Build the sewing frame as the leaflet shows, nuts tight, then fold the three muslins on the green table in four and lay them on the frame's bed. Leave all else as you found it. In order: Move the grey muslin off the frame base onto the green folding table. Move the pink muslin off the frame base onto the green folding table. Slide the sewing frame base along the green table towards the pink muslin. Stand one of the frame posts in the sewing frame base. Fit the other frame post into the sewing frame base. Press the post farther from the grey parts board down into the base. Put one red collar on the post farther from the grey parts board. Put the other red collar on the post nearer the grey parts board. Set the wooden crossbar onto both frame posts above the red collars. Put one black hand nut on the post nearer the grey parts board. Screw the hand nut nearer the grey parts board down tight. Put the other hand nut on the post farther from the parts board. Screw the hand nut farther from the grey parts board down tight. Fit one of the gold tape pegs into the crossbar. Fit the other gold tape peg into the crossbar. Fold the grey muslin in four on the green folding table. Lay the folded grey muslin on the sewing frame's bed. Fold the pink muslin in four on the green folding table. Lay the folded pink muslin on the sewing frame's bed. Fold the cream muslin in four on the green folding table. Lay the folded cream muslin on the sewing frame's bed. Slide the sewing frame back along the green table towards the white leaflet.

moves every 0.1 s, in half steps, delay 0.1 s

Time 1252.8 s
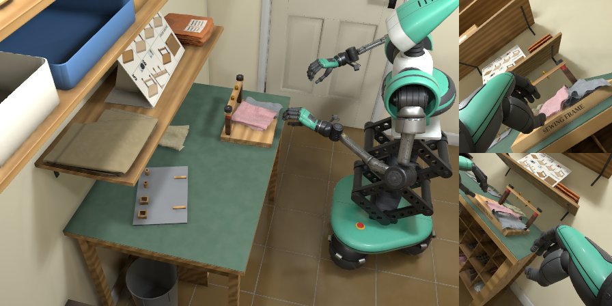C543 R608799712445582483422443476029t515525624i521569625m504569625r488570622l473571609e730748750 L569803636423553536548585477029t515475624i521431625m504431625r487431621l472429609e666799543

L508500497
hold
hold
R506496511500498500500 L495498497499504496500t500504500i500497500m500497500r500496500l500496500
R510492521500496500500 L491494495497508494500t500505500i500495500m500495500r500495500l500495500
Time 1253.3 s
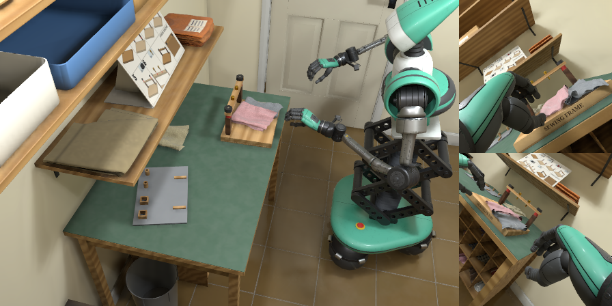C543 R608799712445582483422443476029t515525624i521569625m504569625r488570622l473571609e730748750 L570803635423553535548585477029t515475624i521431625m504431625r487431621l472429609e668798542

R512492524 L491490493497508494500l500495500
R510492521500496500500 L491490495497506494500
R509490519500496502500e515496491 L493492495497506494500
R509492519500496500500e520514486 L493492495497506496500
